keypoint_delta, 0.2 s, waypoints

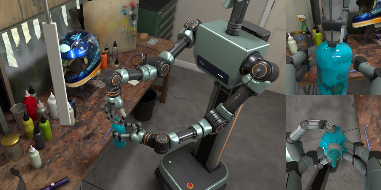R -61 854 867, 13 98 -13, -78 19 59, 35, tips 0 -27 146, 12 26 147, -12 25 147. L -52 898 858, -86 14 49, 50 5 87, 55, tips 0 37 145, 12 -34 146, -12 -34 146. Camera 1845, 5 62 78, 100 -7 0

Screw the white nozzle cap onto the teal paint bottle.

R500498500504500498496501504t500500500i500501500m500500500 L500500500493498487508500513t500472492i500522494m500522494
